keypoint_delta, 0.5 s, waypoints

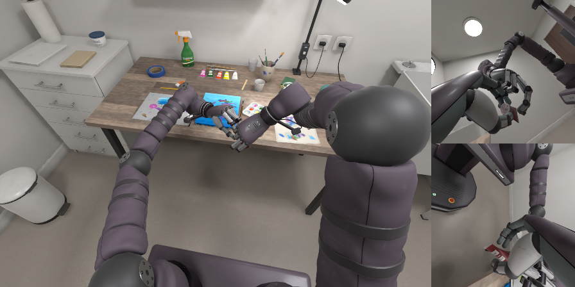R 101 579 501, -23 88 42, -76 11 -64, 32, tips 15 19 139, 24 65 141, 6 66 140, -9 32 70, -22 32 62. L 76 564 526, 62 46 -64, -43 88 22, 16, tips 15 -25 139, 24 -54 141, 6 -58 140, -9 -37 58, -23 -35 52. Camera 715, 0 76 65, 100 0 0

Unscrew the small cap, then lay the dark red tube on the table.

R500500499497501498504500504t500500500i500500500m500500500r500500500l500500500 L501501500507486496492511500t502485496i498507497m500508497r500500499l500501501
